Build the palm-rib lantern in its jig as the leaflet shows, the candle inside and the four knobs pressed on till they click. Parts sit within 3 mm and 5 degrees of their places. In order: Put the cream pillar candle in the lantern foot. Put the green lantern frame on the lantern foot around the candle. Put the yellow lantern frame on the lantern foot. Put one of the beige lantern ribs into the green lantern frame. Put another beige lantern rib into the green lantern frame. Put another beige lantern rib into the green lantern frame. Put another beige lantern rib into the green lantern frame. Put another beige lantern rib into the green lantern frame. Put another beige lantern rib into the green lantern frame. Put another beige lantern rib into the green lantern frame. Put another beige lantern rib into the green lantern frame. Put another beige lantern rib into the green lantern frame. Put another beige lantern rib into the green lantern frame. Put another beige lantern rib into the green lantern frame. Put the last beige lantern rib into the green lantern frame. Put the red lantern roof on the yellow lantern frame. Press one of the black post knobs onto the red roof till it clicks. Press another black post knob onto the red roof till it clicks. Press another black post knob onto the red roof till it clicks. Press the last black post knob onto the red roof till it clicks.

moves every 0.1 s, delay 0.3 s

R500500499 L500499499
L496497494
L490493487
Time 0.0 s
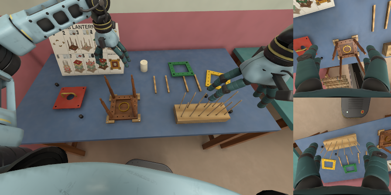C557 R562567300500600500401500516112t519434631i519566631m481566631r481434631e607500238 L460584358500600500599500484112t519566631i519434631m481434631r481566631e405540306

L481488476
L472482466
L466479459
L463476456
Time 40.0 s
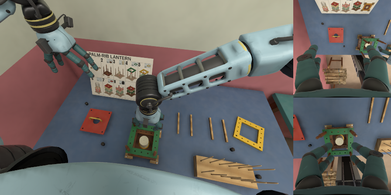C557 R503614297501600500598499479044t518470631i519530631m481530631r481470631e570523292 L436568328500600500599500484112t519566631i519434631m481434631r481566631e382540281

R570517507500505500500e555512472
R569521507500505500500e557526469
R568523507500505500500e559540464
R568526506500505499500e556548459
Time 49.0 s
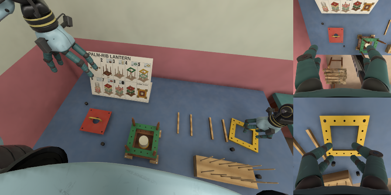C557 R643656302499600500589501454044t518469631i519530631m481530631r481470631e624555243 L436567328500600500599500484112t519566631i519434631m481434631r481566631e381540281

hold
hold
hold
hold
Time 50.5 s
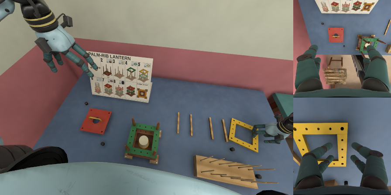C557 R658667298499600500589501454044t518469631i519530631m481530631r481470631e620565251 L436567328500600500599500484112t519566631i519434631m481434631r481566631e382540281

R499504499
hold
hold
Rt500512500i500488500m500489500r500511500
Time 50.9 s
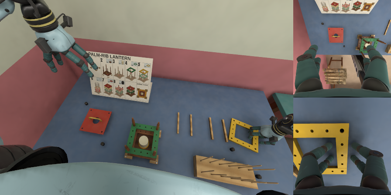C557 R658673298500600501589500454044t518469631i519530631m481530631r481470631e618570254 L436567328500600500599500484112t519566631i519434631m481434631r481566631e382540281

hold
Rt500512500m500488500r500511500
Rt500505500i500495500m500490500r500510500
Rt500499500i500495500m500496500r500504500
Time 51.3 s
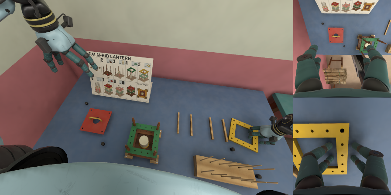C557 R659673299500600501589500454043t518471631i519530631m481530631r481470631e618570254 L436568328500600500599500484112t519566631i519434631m481434631r481566631e382540282

Rt500501500i500498500m500499500r500499500
Rt500510496i500485495m500486495r500512495
Rt500519493i500473489m500474489r500525489
Rt500524489i500465481m500466482r500534482
Ri500466482m500467483r500532483
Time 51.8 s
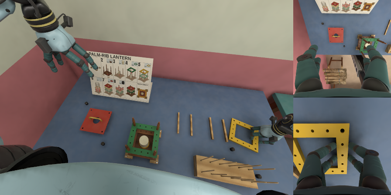C557 R659673299501600500589500454026t518479631i519522632m481522631r481480631e618570255 L436568328500600500599500484112t519566631i519434631m481434631r481566631e382540282

Rr500531484
Rt500521490
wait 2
R499500500
R499498499
R500495499
R500492499
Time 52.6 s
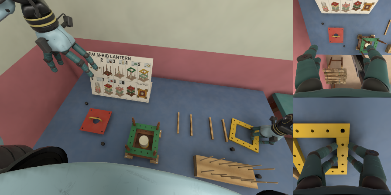C557 R659673299501600500589499454021t518483630i519520631m481520630r481482630e618570255 L436568328500600500599500484112t519566631i519434631m481434631r481566631e382540282

R500487499
R499484499e506486497
R499482499
R498482499
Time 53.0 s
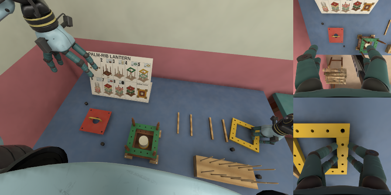C557 R659672298501600501589500454021t518483630i519520631m481520630r481482630e618569253 L436567328500600500599500484112t519566631i519434631m481434631r481566631e381540281

R499487499
hold
R499497498
R499498499500500501500
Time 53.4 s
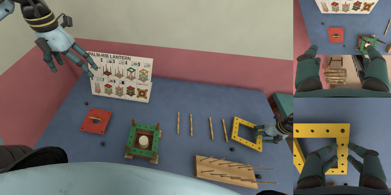C557 R659666298501600501589500454021t518483630i519520631m481520630r481482630e620564251 L436567328500600500599500484112t519566631i519434631m481434631r481566631e381540281

hold
hold
hold
R495490499
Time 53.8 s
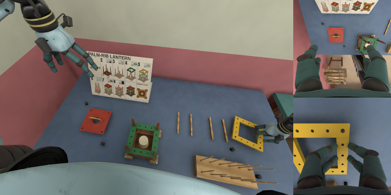C557 R659665298500600501589500454021t518483630i519520631m481520630r481482630e621563251 L436567328500600500599500484112t519566631i519434631m481434631r481566631e381540281

R490481500
R479470502500499500500
R467465504500498500500
R453466506500497500500
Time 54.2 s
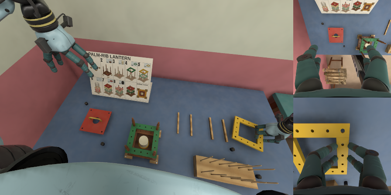C557 R658664298500600501589500454021t518483630i519520631m481520630r481482630e621563250 L436567328500600500599500484112t519566631i519434631m481434631r481566631e381540281

R443469507500496500500
R437472508500496501500
R435473508500496501500
R434474507500496501500
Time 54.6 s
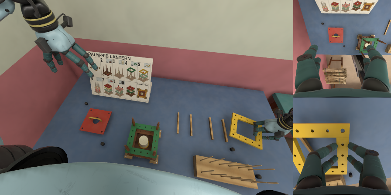C557 R647654300501600501590500456021t518483630i519520631m481520630r481482630e624554243 L436567328500600500599500484112t519566631i519434631m481434631r481566631e381540281

R434474506500496501500
R434475504499495501500
R434475502499495501500e501493506
R434475500499496501500
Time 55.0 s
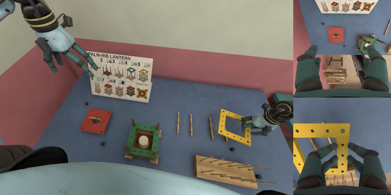C557 R627645302501600501592500460021t518483630i519520631m481520630r481482630e626551236 L436567328500600500599500484112t519566631i519434631m481434631r481566631e382540281

R434475499500496501500
R434475497500496501500
R434475495500496501500
R434475493499496501500
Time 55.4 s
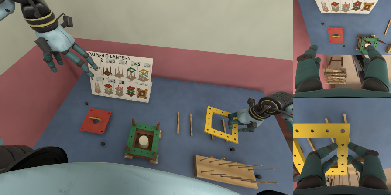C557 R605637303501600501594500465021t518483630i519520631m481520630r481482630e626549237 L436567328500600500599500484112t519566631i519434631m481434631r481566631e382540281

R434476491499496501500
R434476490499496501500e491489534
R434477488499496501500
R435478487499496501500
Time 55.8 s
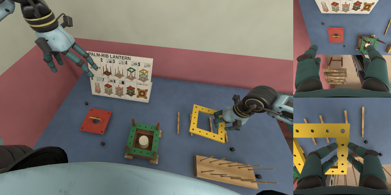C557 R584629302501600501595500469021t518483630i519520631m481520630r481482630e625548242 L436567328500600500599500484112t519566631i519434631m481434631r481566631e382540281

R435480485500496501500
R435483483500496501500
R434488482500496501500t500520492e470491551
R433493480499496501500
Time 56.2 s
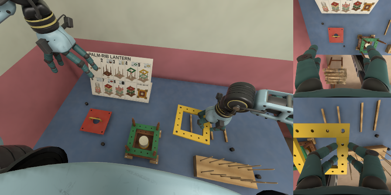C557 R563622298501600500596499473021t518483630i519520631m481520630r481482630e622545253 L436568328500600500599500484112t519566631i519434631m481434631r481566631e382540281

R433497479499496501500
R433498478499496501500
R434500477500496501500
R436501477500496501500
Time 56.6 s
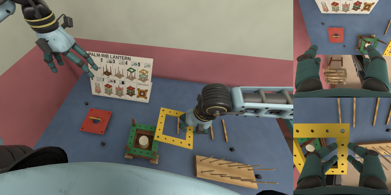C557 R542618293501600501597499477021t518482630i519520631m481520630r481482630e613542269 L436568328500600500599500484112t519566631i519434631m481434631r481566631e382540281

R440503478500496501500
R451504482
R464505486499498502500e464504517
R479503491e479502509
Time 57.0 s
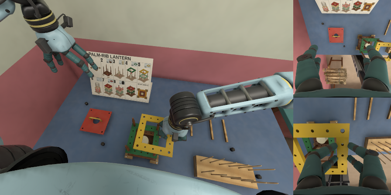C557 R521618286502600501598498482021t518482630i519520631m481520630r481482630e596543286 L436568328500600500599500484112t519566631i519434631m481434631r481566631e382540281

R491502495e490501504 Le501501501
R498500497500499501500e498500501
Re501501500
R500499499
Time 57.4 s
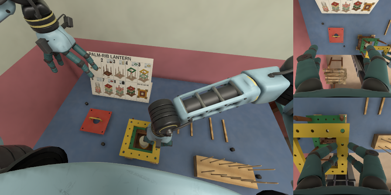C557 R509620282501600500599499484021t518482630i519520631m481520630r481482630e582545293 L436568328500600500599500484112t519566631i519434631m481434631r481566631e382541281

hold
hold
hold
R501499499
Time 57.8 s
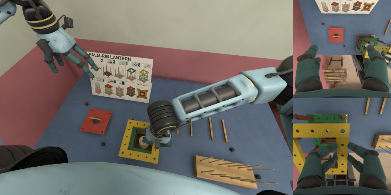C557 R509621281501600500599499485021t518482630i519520631m481520630r481482630e581545293 L436569328500600500599500484112t519566631i519434631m481434631r481566631e382540281

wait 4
R502500499
hold
hold
R501499498
hold
hold
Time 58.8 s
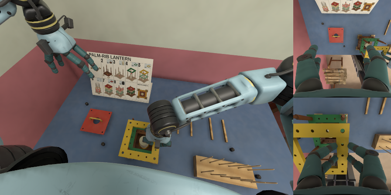C557 R509621282501600500599499485021t518482630i519520631m481520630r481482630e581546293 L436569328500600500599500484112t519566631i519434631m481434631r481566631e382540281

R503501508501500501500
R505503517501501502500
R506505520
R506505517
R504504509
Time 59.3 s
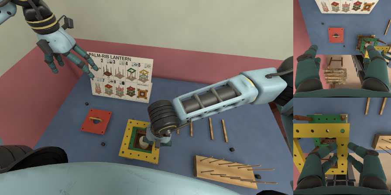C557 R509621283500600500599500485021t518482630i519520631m481520630r481482630e582546293 L436569328500600500599500484112t519566631i519434631m481434631r481566631e382540281

R502503504
R501503500
R500504499
R501504498
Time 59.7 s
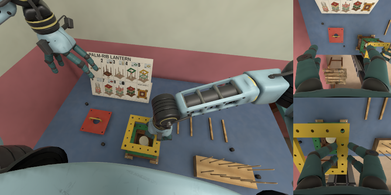C557 R510623288499600500599501484021t518482630i519520631m481520630r481482630e584546292 L436569328500600500599500484112t519566631i519434631m481434631r481566631e382540281

R501504499
R501503499
hold
hold
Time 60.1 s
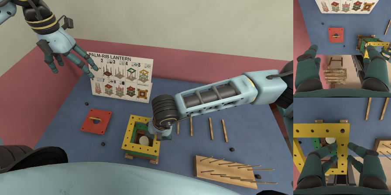C557 R510624288499600501599501484021t518482630i519520631m481520630r481482630e584547292 L436569328500600500599500484112t519566631i519434631m481434631r481566631e382540281

hold
R501508498
R501516498
R501518499
R501513499t500516494i500473488m500474489r500524489
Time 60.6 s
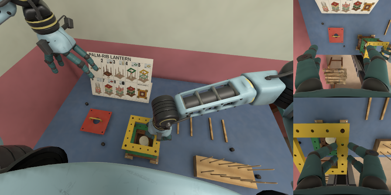C557 R510625288499600501599501484021t518482630i519520631m481520630r481482630e584547292 L436569328500600500599500484112t519566631i519434631m481434631r481566631e382540281

Rt500505498i500490497m500491497r500509497
Rt500499500i500501500m500501500r500499500
Rt500497500i500503500m500503500r500497500
Rt500495500i500505500m500505500r500495500
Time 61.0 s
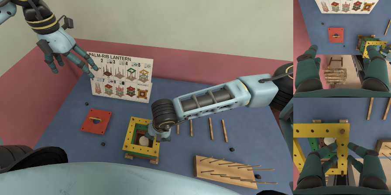C557 R510630288499600500599501484021t518482630i519520631m481520630r481482630e583550292 L436569328500600500599500484112t519566631i519434631m481434631r481566631e382540281

Rt500493500i500506500m500506500r500494500
Ri500504500
Ri500502500m500502500
hold
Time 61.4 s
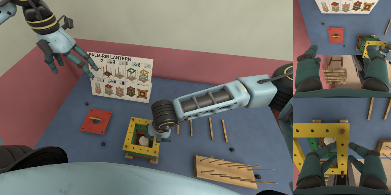C557 R510630288499600501599501484030t518478630i519524631m481524630r481478630e583550292 L436569328500600500599500484112t519566631i519434631m481434631r481566631e382540281

hold
R501493499
R501484499
R500472499
R500464499
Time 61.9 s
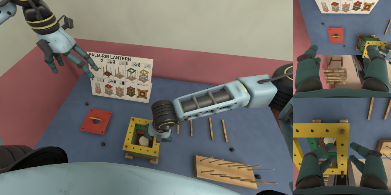C557 R510630288499600501599501484037t518473631i519527631m481527631r481474630e583550292 L436569328500600500599500484112t519566631i519434631m481434631r481566631e382540281

R501465499
R501471499
R501482499
hold
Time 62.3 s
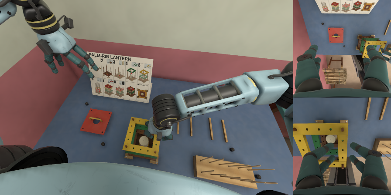C557 R510621288499600501599501484037t518473631i519527631m481527631r481474630e584547292 L436569328500600500599500484112t519566631i519434631m481434631r481566631e382540281

hold
hold
hold
B498502498
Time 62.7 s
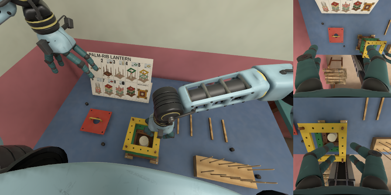C557 R510616288499600501599501484037t518473631i519527631m481527631r481474630e585543291 L436569328500600500599500484112t519566631i519434631m481434631r481566631e382540281

B491509491
R500499498 B480519481
B470529471
B463537464
B458543458
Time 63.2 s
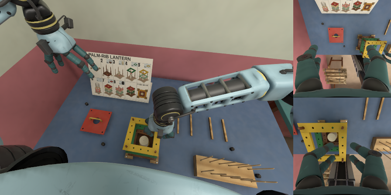C557 R510616288499600500599501484037t518473631i519527631m481527631r481474630e584543291 L436569327500600500599500484112t519566631i519434631m481434631r481566631e381540280

B455545456
B456545456
B459542459
B465536464
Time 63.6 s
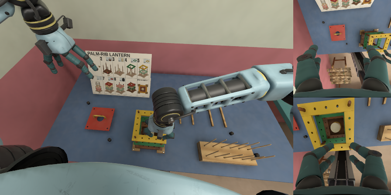C557 R510615288499600501599501484037t518473631i519527631m481527631r481474630e585543292 L436568327500600500599500484112t519566631i519434631m481434631r481566631e381540281

B472527472
B482518482
B492508492
hold
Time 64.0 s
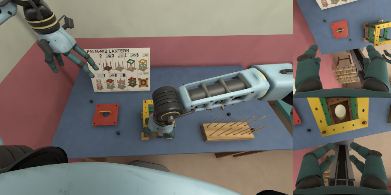C557 R511615289499600501599501484037t518473631i519527631m481527631r481474630e586543292 L436569328500600500599500484112t519566631i519434631m481434631r481566631e383540282

hold
hold
hold
hold
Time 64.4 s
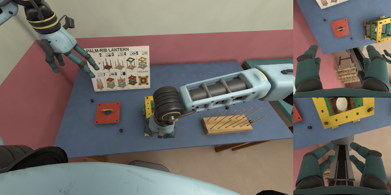C557 R511615289499600501599501484037t518473631i519527631m481527631r481474630e587543292 L437569328500600500599500484112t519566631i519434631m481434631r481566631e383540282

hold
hold
hold
hold
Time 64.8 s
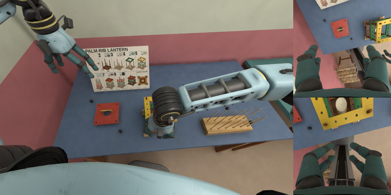C557 R510615288499600501599501484037t518473631i519527631m481527631r481474630e585543292 L436569328500600500599500484112t519566631i519434631m481434631r481566631e382540281

hold
hold
R505497499500503500500t500505500i500494500m500495500r500505500
R512494501500506500500t500511500i500488500m500489500r500511500
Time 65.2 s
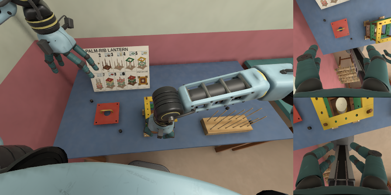C557 R510615288499600501599501484037t518473631i519527631m481527631r481474630e585543291 L436569328500600500599500484112t519566631i519434631m481434631r481566631e382540281

R524493504500511500500t500511500
R533494507500515500500t500501500i500497499m500497500r500503500
R541498508500519500500t500508497i500486495m500486495r500514495
R545502509500522500500t500502499i500497499m500497499r500503499
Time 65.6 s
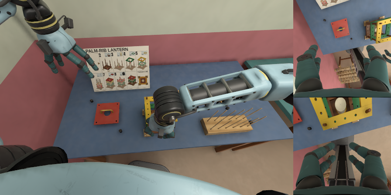C557 R512615289499600501598501482029t518477631i519523631m481523631r481477630e587543291 L436569328500600500599500484112t519566631i519434631m481434631r481566631e382540281

R548505509500523499500t500511497i500484495m500485495r500515495
R549507510500524499500t500500502i500503503m500502503r500497503
R549507509500524499500t500502500i500495499m500495499r500504499
R548507509500524499500t500509497i500486494m500486494r500514494
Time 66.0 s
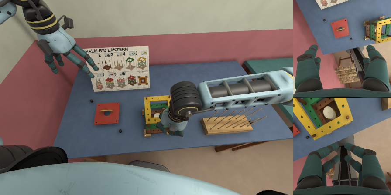C557 R523614291499600501593502463009t518486629i519511629m481512628r481488628e598542284 L436569328500600500599500484112t519566631i519434631m481434631r481566631e382540281

R548507510500524499500t500498501i500505502m500504502r500496502
R548507510500524499500m500507503r500493503
R549507510500524499500e522500465
R549507509500523499500
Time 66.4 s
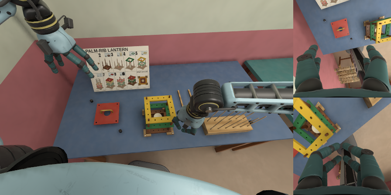C557 R539616295499600501579501439000t518490629i519506628m481507628r481493628e611544273 L436569328500600500599500484112t519566631i519434631m481434631r481566631e382540281

R548506510500523500500
R548506510500523500500
R548507510500524500500
R548507510500524499500
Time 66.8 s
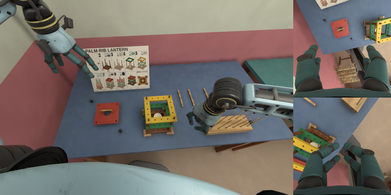C557 R555618299500600501560501420010t518486631i519513631m481513631r481487631e619544261 L436569328500600500599500484112t519566631i519434631m481434631r481566631e382540281

R548507509500524499500
R547507509500523499500
R541506508500520499500
R532504506500516499500
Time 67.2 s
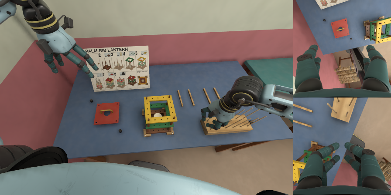C557 R570621303499600500537501407011t518486631i519514631m481514631r481486631e623546250 L436568328500600500599500484112t519566631i519434631m481434631r481566631e382540281

R519502503
hold
hold
hold
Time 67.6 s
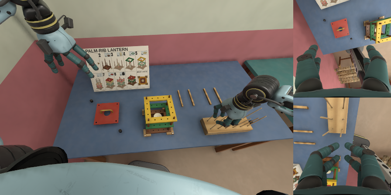C557 R584623306500600500514500401011t518486631i519514631m481514631r481486631e625547244 L436568328500600500599500484112t519566631i519434631m481434631r481566631e381540281

R500499499500500500500
hold
hold
R500500499
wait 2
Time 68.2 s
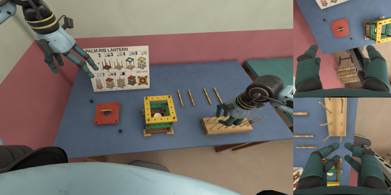C557 R586623307500600500510500400011t518486631i519514631m481514631r481486631e625547243 L436569328500600500599500484112t519566631i519434631m481434631r481566631e381540281

hold
hold
R499499499
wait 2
R498509501
R498519503
R498524502
R499523501
R500517500
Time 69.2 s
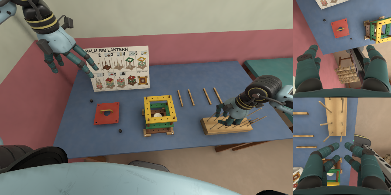C557 R586624307500600500510500400011t518486631i519514631m481514631r481486631e625547244 L436568328500600500599500484112t519566631i519434631m481434631r481566631e382540281

R500511499
R500505499
hold
hold
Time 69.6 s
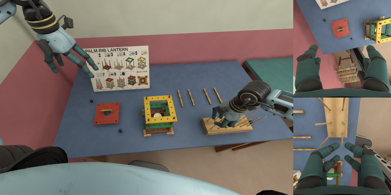C557 R586632307500600500510500400011t518486631i519514631m481514631r481486631e624549247 L436569328500600500599500484112t519566631i519434631m481434631r481566631e381540281

hold
Rt500504500i500495500m500495500r500504500
hold
Rt500504500i500495500r500504500
Rt500504500i500495500m500495500r500505500
Rt500504500i500495500m500495500
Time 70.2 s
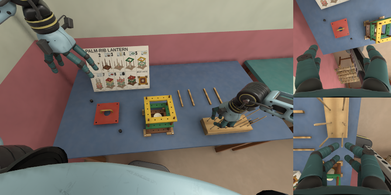C557 R586632308500600500510500400010t518486631i519513631m481513631r481487631e624550247 L436569328500600500599500484112t519566631i519434631m481434631r481566631e381540281

Rt500499500i500499500r500504500
Rt500501500i500497499m500499500r500501500
Rt500502499i500496498m500499499r500502499
R501500499t500504499m500498499
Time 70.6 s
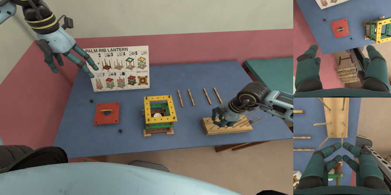C557 R586632308500600500510500400002t518491631i519509632m481507631r481492631e624550247 L436569328500600500599500484112t519566631i519434631m481434631r481566631e381540281

R502500498t500503499
R502500498500501500500
hold
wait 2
R501494498
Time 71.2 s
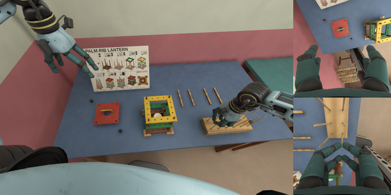C557 R586632307500600500510500400001t518491631i519508632m481506631r481492631e624550247 L436569328500600500599500484112t519566631i519434631m481434631r481566631e382540281

R502487498e501494498
R501477498
R499469499
R492460500
